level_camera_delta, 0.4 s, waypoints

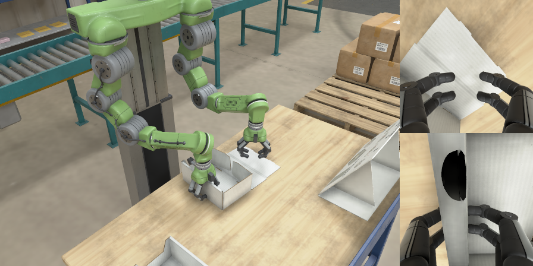R -31 1014 1028, 0 100 0, 76 0 65, 4, tips 19 -13 130, 18 7 130, -18 7 130, -18 -13 130. L 178 976 1208, -3 100 -2, 100 3 -7, 40, tips 18 29 135, 18 -26 129, -18 -27 129, -18 27 129. Base. Camera 1839, -3 57 82, 100 5 0

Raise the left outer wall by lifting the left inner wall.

R500502500500500500496t499515489i501478485m501478483r501525482 L523499517500448502505t500502495i500496502m500497501r500503501 B500500500
